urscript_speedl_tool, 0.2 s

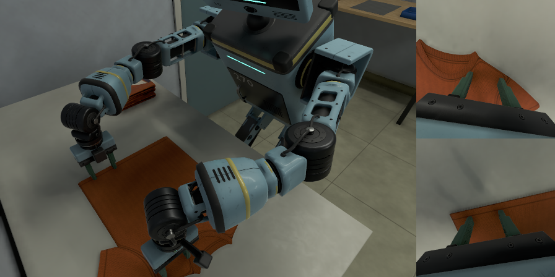R -328 618 529, 0 100 1, 75 -1 66, 56. L -77 616 246, -1 100 -1, -75 -1 -66, 56. Base. Camera 1443, 0 67 74, 100 0 0

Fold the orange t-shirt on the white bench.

speedl(in_tool([0.001, -0.007, 0.039, 0.00, 0.00, 0.00]), a=5) # right
rq_move(126) # right
speedl(in_tool([0.001, 0.000, 0.037, 0.00, 0.00, 0.00]), a=5) # left
rq_move(126) # left
set_base([0.000, 0.000, 0.00])
